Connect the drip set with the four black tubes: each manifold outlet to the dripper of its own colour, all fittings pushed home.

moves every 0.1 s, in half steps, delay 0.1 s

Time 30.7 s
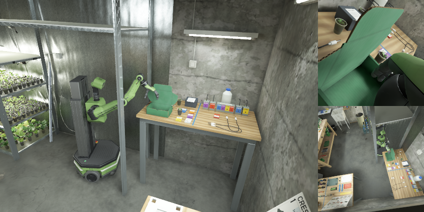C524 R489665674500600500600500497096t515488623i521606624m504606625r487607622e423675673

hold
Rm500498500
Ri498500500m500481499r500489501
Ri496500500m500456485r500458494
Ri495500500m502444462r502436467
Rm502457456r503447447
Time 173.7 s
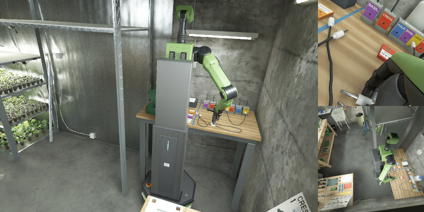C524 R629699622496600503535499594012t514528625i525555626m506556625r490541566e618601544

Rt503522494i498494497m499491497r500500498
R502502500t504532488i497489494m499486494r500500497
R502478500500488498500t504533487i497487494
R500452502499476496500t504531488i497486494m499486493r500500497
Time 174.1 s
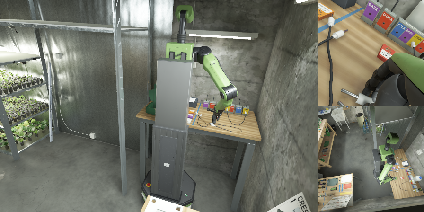C524 R629699622496600503534499594009t514532625i524556625m507555625r490541564e618601544

R498436502495468495500t503522493i498489496m499489495r500500497
R501438504491468495500t502521493i497490496
R518450514487482492500r500500497
R538466525484502488500
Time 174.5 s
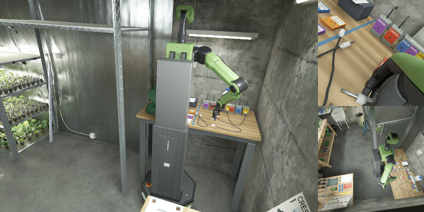C524 R630687622500600498514502599009t515532625i524556625m508555626r490541561e632589545

R553484534488520487500
R557494535493532489500r500501497
R559500533497538490500
R556500531499538492500
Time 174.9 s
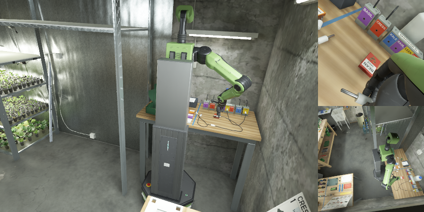C524 R641683629507599490529508595009t515532625i523556625m508555626r490541558e640588551

R556502531501538492500m498488494r500501499
R554502531501538494500
R552502532503538496500
R552500530503538496500
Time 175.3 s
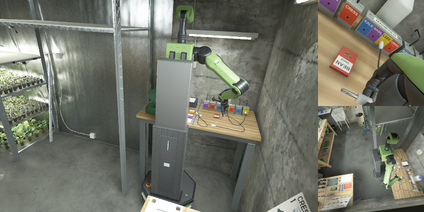C524 R653684634508599488554505584009t515532625i523556625m507555626r490542556e639595555

R550498530505538495500
R550498528505538495500
R550498528505540495500
R548500526504540498500
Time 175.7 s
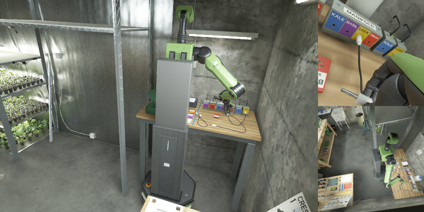C524 R663684640508599490575501566009t515532625i523556625m507555626r490542556e637602560

R548498526506538497500
R547498524506538497500
R545496524504538498500
R543498523504538499500
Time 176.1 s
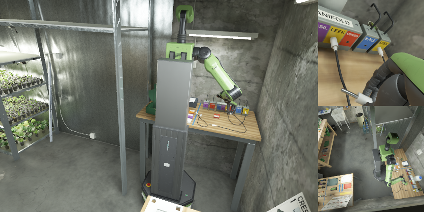C524 R672684645506599491591498542009t515532625i523556625m507555626r490542556e636610568

R545498522504538499500
R543498521504538499500t501521493i499491497m498488493r500501500
R543496521504538499500
R543496521504538499500
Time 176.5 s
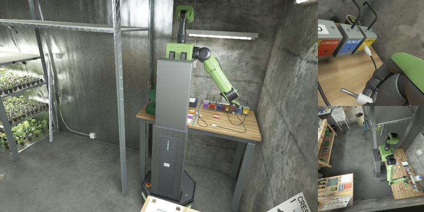C524 R681684650504600493599497516009t514532625i524556626m506554625r490543556e635616578

R543496521504538501500t503523492i498489496m500490495
R541498521504540501500
R541498521506540501500
R543498519506538501500
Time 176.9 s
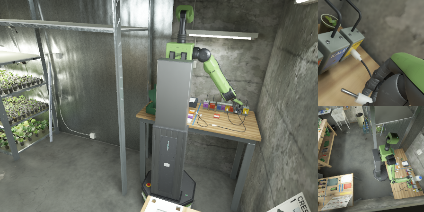C524 R689684654501600495599498487009t515532625i524556626m506554625r490543556e636619590

R541502519508536501500
R537512518508536503500
R526530515511532505500
R515542510511524505500t503525491i497489496m499489495
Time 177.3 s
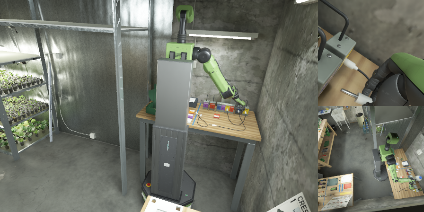C524 R697686658499600501592501462009t515532625i524556626m507554625r490543556e637620603

R504532503508514503500t503528490i497487495m499487494
Rt503530488i497486494m499486493
Rt502523492i497489495m498488494
Ri497489496m497488494
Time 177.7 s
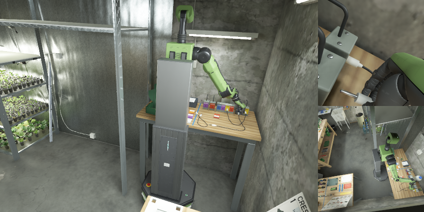C524 R698691660498600506589505454008t515532625i525555626m509555626r490543556e636621609

Rt503523492i497490496
hold
hold
R505500509497502504500
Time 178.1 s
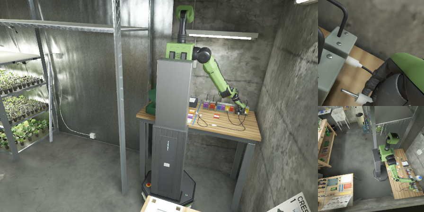C524 R698691660498600505589505454009t514532625i525556626m506555626r490543556e636621609

R508500519493504509500
R507498525495502509500
R505500522497500506500
R504500516501500504500
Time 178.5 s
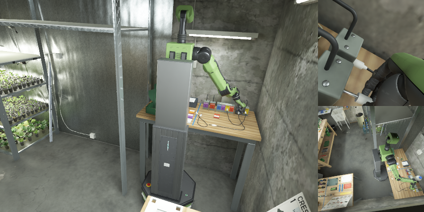C524 R699691663493600502588508453009t514532625i525556626m506555626r490543556e637620616

R505498511
hold
R502500504
hold
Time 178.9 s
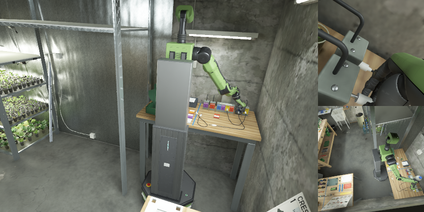C524 R700691665491600503588509453009t514532625i525556626m506555626r490543556e637619619

R500500500t503526490i497488495m499487493
R500498500t504531488i496486494m499485492
R501498510500500502500t506539481i495481491m498480489
R503496520501500504500t506541480i495480491m497479488
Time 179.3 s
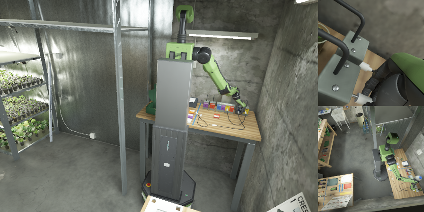C524 R700691665491600503588509453008t514532625i524556626m508555626r490543556e637619619

R506498528502496504500t505539481i496481491m496481489
R508498531502494504500t507542477i497478489m497478487
R509498535504494503500t509546474i497476488m498476485
R508500533502496504500t509548472i496475487m498475484
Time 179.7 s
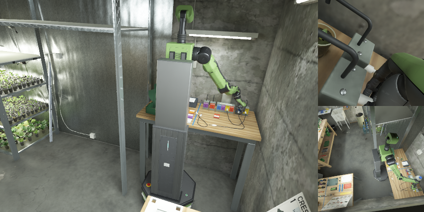C524 R701691668488599503588512454007t513533624i523556626m506555626r490543556e638617624

R507496539506496503500
R506496546i495475487m498474484
R508496549506498503500
R509496553
